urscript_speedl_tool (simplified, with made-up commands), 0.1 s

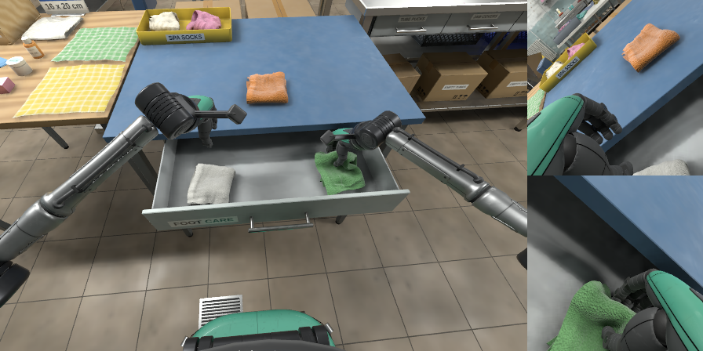R 215 554 443, 1 100 -10, -14 10 98, 29, tips 16 34 122, 21 76 125, 4 80 125, -12 76 121, -27 78 109. L -125 412 408, 0 99 15, -1 15 -99, 37, tips 15 -21 124, 21 -72 125, 4 -73 125, -12 -73 122, -28 -75 109. Base. Head -5 47. Camera 1267, 1 82 57, 100 -1 0

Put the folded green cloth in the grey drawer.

right: speedl(in_tool([0.005, 0.013, -0.004, -0.12, 0.04, 0.00]), a=5)
right: rq_move(255)
right: set_thumb([-0.001, -0.020, 0.019])
right: set_index([0.000, 0.000, 0.000])
right: set_middle([0.000, -0.011, 0.002])
right: set_ring([0.000, -0.019, 0.000])
right: set_little([0.000, -0.019, -0.001])
left: speedl(in_tool([0.000, 0.000, 0.000, 0.00, 0.00, 0.00]), a=5)
left: rq_move(157)
left: set_thumb([0.000, 0.000, 0.000])
left: set_index([0.000, 0.000, 0.000])
left: set_middle([0.000, 0.000, 0.000])
left: set_ring([0.000, 0.000, 0.000])
left: set_little([0.000, 0.000, 0.000])
set_base([0.000, 0.000, 0.00])
set_head([0.00, 0.00])
